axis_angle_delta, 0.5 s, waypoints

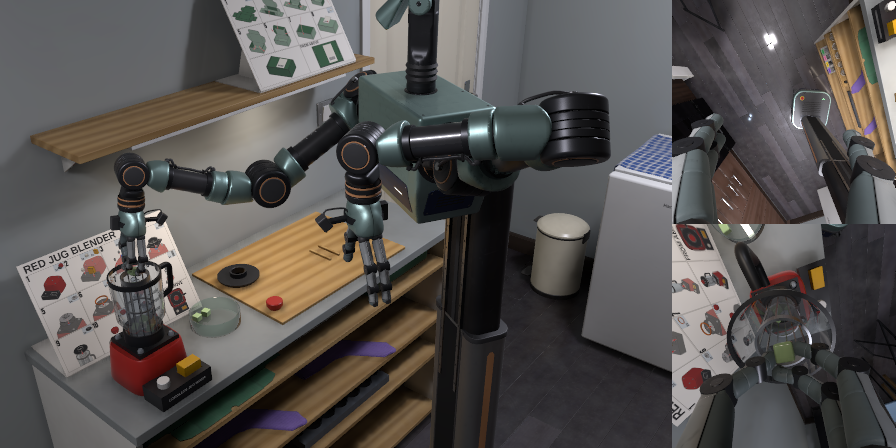R 684 -197 308, 16 6 -99, -26 97 2, 5, tips 0 -16 146, 12 17 146, -12 -6 136. L 314 327 506, 0 0 -100, 0 -100 0, 126, tips 0 75 145, 12 -74 147, -12 -74 147. Base. Camera 712 1313 1158, -30 -84 -46, -94 34 -2

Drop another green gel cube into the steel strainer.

right position: -0.1 -0.2 0.0; rotation: 0.06 -0.99 -0.08 0.2; gripper: 0.0; thumb: 0.0 0.3 -0.1; index: 0.0 -0.5 -0.2; middle: 0.0 0.0 0.0
left position: 0.0 0.0 0.0; rotation: -0.94 0.33 -0.05 0.1
base: 0.0 0.0 0.0
